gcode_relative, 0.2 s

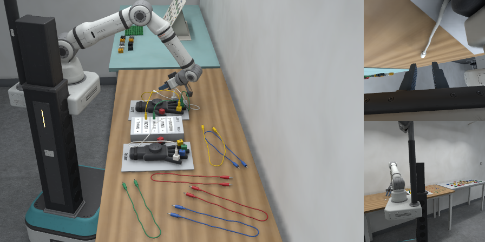R 251 -420 51, 29 77 -58, -94 35 0, 28. Base. Camera -1698 -1009 1051, 84 21 -51, 25 -97 1

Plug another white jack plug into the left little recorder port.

G91 G1 X3.3 Y7.8 Z-5.1 A-0.2 B0.2 C3.0 S28.4
